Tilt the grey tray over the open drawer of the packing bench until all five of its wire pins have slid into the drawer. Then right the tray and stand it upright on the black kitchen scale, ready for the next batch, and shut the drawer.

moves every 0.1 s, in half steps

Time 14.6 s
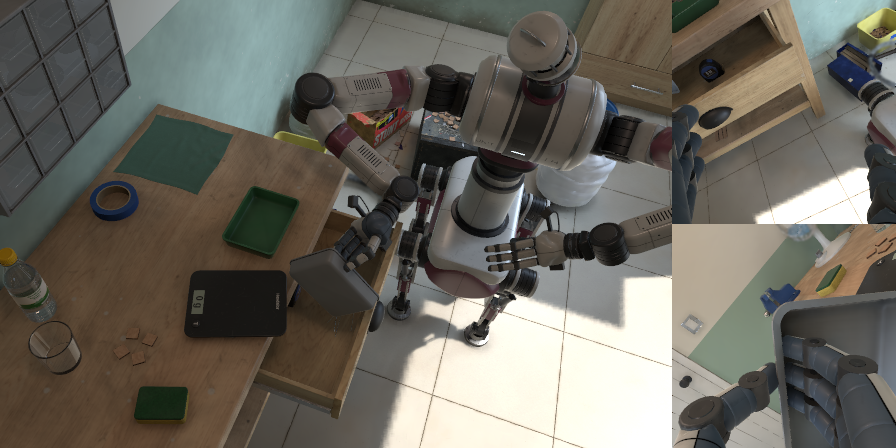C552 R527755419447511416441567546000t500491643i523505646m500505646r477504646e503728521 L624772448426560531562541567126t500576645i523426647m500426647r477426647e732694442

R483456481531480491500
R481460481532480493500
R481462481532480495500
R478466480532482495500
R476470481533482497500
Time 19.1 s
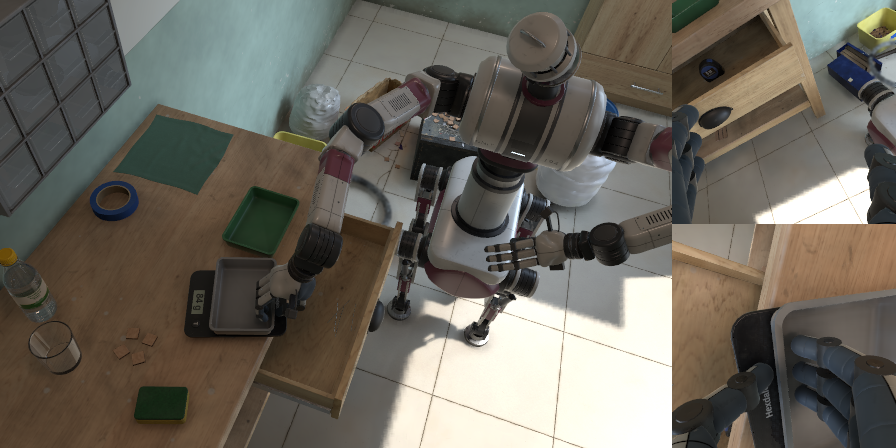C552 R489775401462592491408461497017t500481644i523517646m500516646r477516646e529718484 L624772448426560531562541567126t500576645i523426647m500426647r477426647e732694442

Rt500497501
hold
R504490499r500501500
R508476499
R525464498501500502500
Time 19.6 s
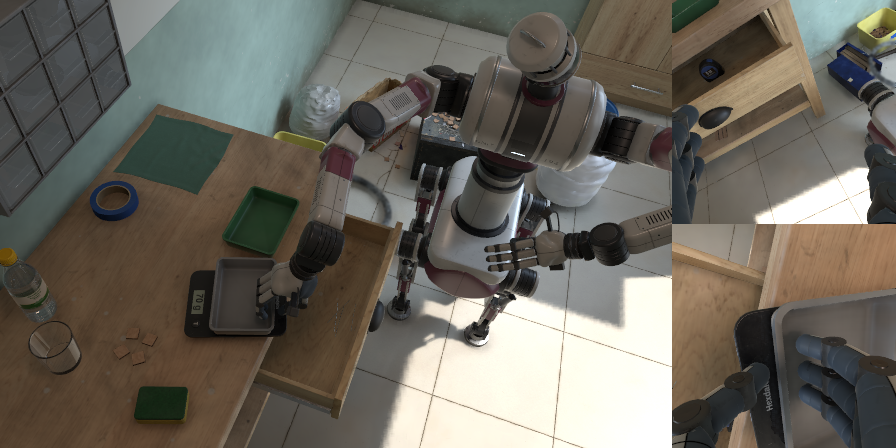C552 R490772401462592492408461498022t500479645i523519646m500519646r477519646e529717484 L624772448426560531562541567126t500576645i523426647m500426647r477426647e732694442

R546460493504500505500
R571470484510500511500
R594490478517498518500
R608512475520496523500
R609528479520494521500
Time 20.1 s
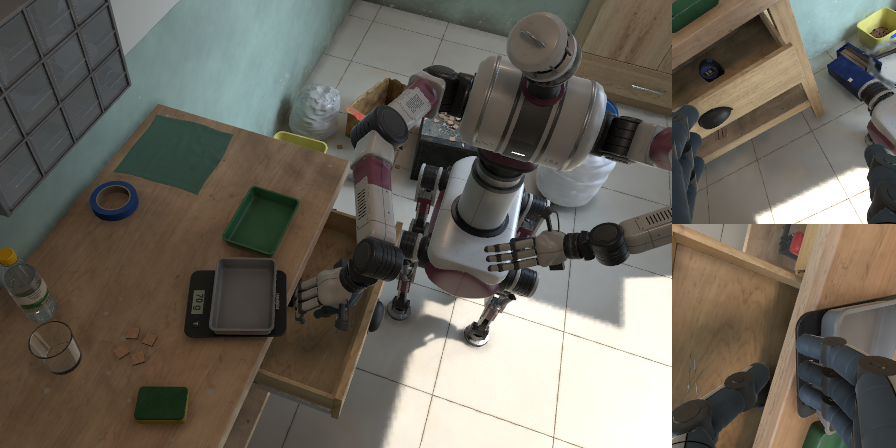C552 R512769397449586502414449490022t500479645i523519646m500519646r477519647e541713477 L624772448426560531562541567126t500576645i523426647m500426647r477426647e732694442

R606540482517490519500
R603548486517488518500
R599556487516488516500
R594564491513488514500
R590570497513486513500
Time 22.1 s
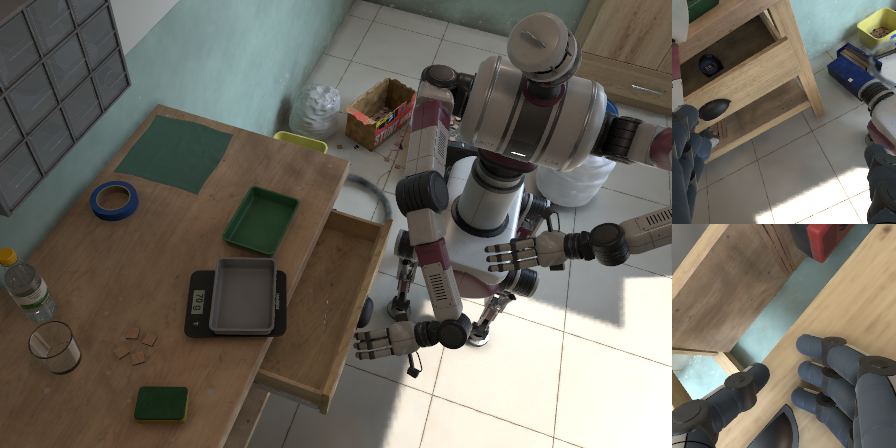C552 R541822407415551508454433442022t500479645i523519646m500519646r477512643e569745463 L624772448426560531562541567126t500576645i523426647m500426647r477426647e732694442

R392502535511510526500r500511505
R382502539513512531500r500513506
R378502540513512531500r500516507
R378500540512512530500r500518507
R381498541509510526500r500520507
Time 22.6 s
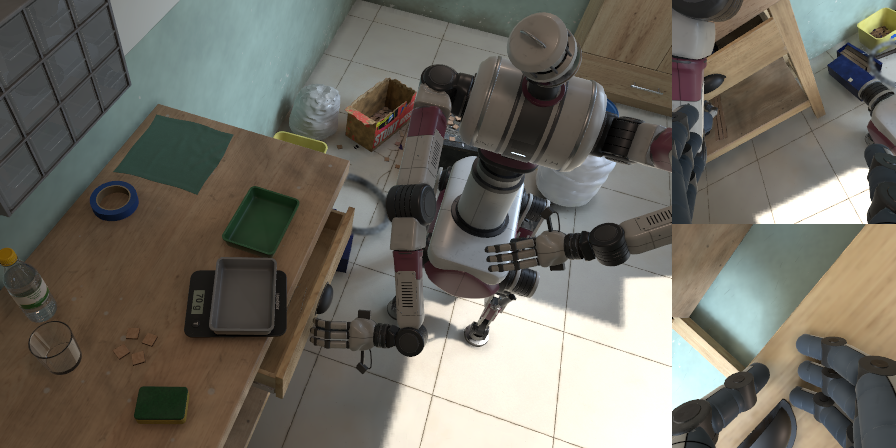C552 R513823416406526522466429438022t500479645i523519646m500519646r477511643e566758466 L624772448426560531562541567126t500576645i523426647m500426647r477426647e732694442

R384498538507506519500r500522507
R395498534503502509500r500523507
R414496527r500524507
R435496520501500502500r500525507
R452498514500500500500r500525506
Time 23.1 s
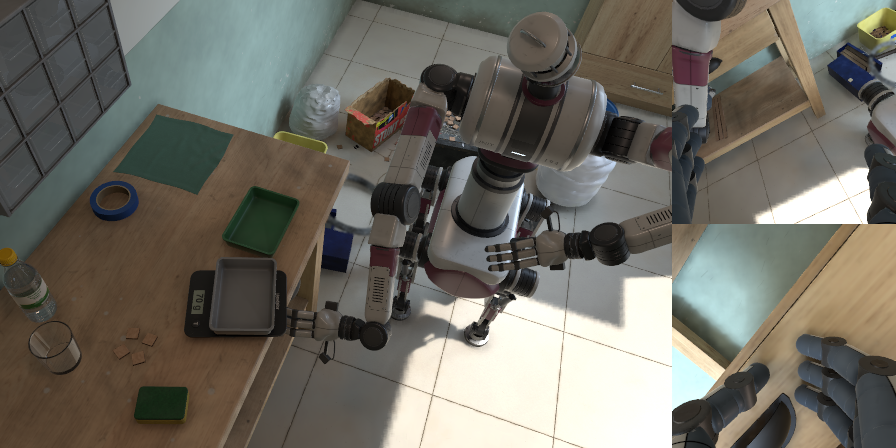C552 R494823423405518524470428437022t500479645i523519646m500519646r477515646e557762470 L624772448426560531562541567126t500576645i523426647m500426647r477426647e732694442

R463498509r500525505
R467498507r500523504
R473500507
R471500508r500511502
R469500509r500510502
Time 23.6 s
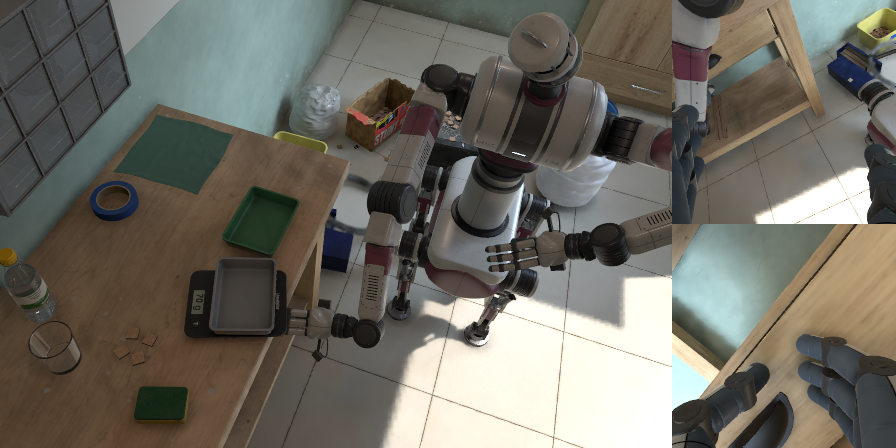C552 R490822424404517523471428436022t500479645i523519646m500519646r477526647e555762471 L625772448426560531562541567126t500576645i523426647m500426647r477426647e732694442

Rr500509503
Rr500508503
Rr500507503
Rr500506504
R489502506t500491500i500510500m500510500r500515503
R516500497t500482500i500518500m500518500r500526501
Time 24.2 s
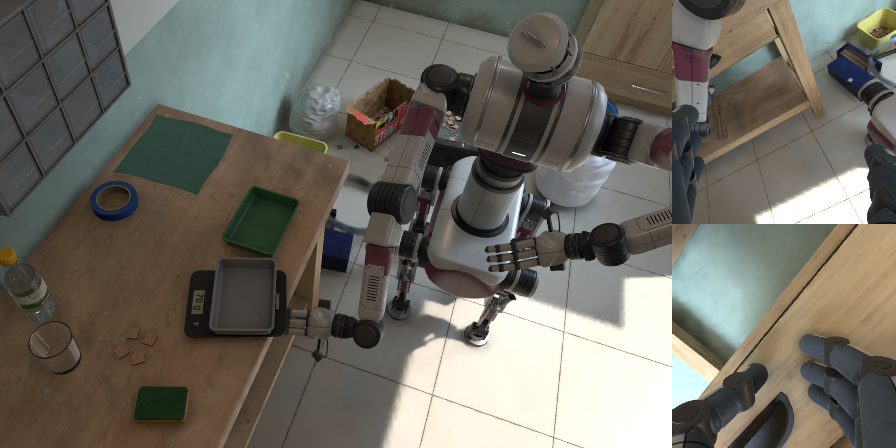C552 R490823424404517524472429436030t500475645i523523647m500524646r477529648e555762471 L624772448426560531562541567126t500576645i523426647m500426647r477426647e732694442

R545496484t500483500i500517500m500517501r500528500
R574492475m500511500r500514498
R581492472r500495498
R572490475r500488499
R559488482
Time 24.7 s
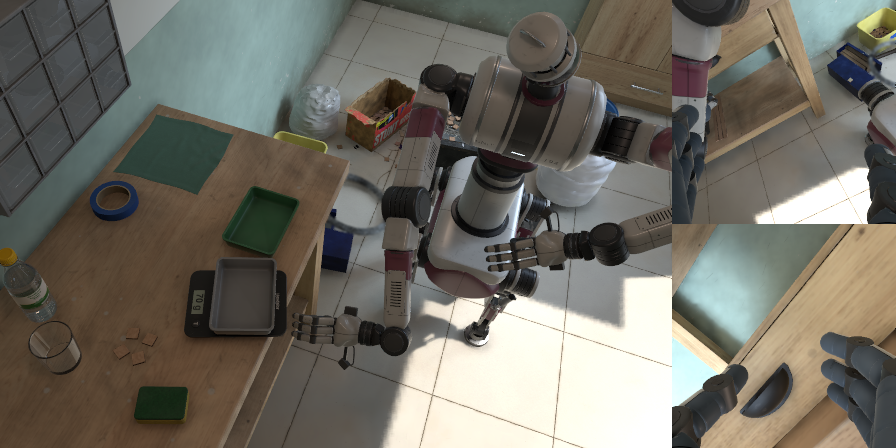C552 R508820418405519524470428437058t500461645i523537647m500538646r477541647e564762468 L624772448426560531562541567126t500576645i523426647m500426647r477426647e732694442

R549486483
R534490488
hold
hold
hold
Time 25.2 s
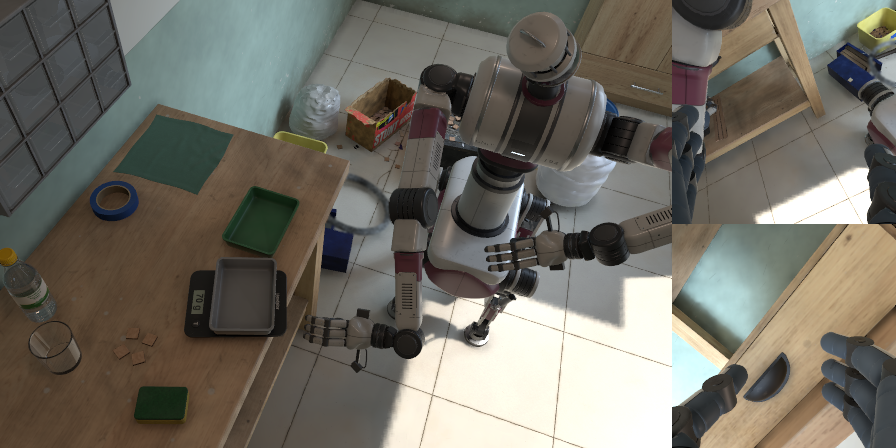C552 R514819416405519524470428437059t500461645i523537647m500538646r477539647e568761467 L624772448426560531562541567126t500576645i523426647m500426647r477426647e732694442

R500500500
hold
hold
hold
hold
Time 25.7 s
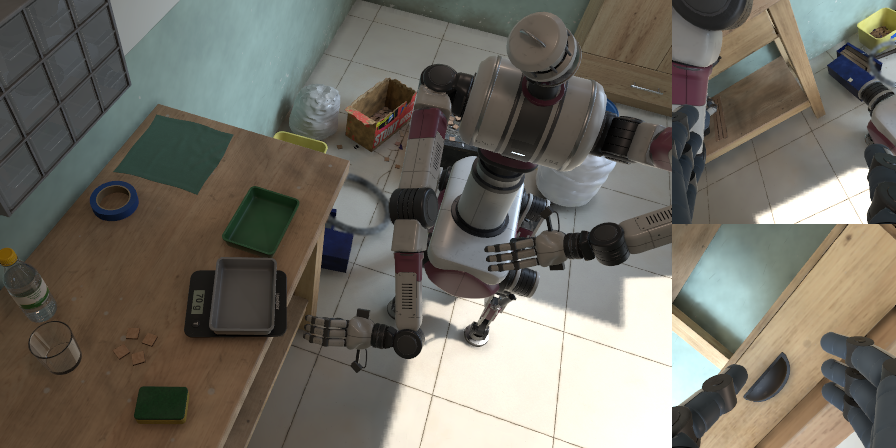C552 R514819416405519524470428437059t500461645i523537647m500538646r477539647e568761467 L624772448426560531562541567126t500576645i523426647m500426647r477426647e732694442

done
